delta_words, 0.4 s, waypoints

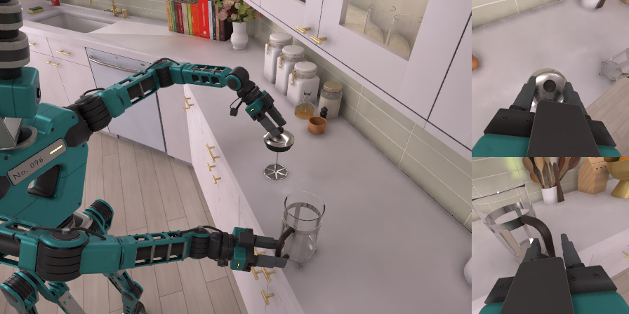R 108 717 509, 98 21 0, 0 0 -100, 42. L 138 617 932, 65 71 -28, -40 0 -92, 56. Camera 814, 0 62 78, 100 0 0

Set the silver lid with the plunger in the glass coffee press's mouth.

R right 5 down 1 cw 1 L right 4 down 4 near 1 tipaway 0
